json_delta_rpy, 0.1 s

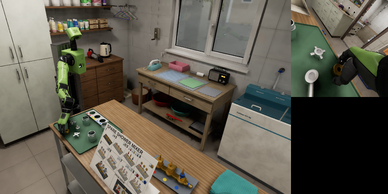R 563 -638 852, 0 0 -100, 27 -96 0, 54, tips 15 12 124, 24 81 125, 6 81 125, -10 40 66. Base. Camera 1609 -1383 1775, -40 79 -47, 88 47 3

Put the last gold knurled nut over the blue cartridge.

{"arm": {"grip": 0.55, "thumb": {"thumb_x": -0.1, "thumb_y": 3.1, "thumb_z": 0.0}, "index": {"index_x": 0.0, "index_y": -2.4, "index_z": 0.0}, "middle": {"middle_x": 0.3, "middle_y": -2.8, "middle_z": 0.0}}}
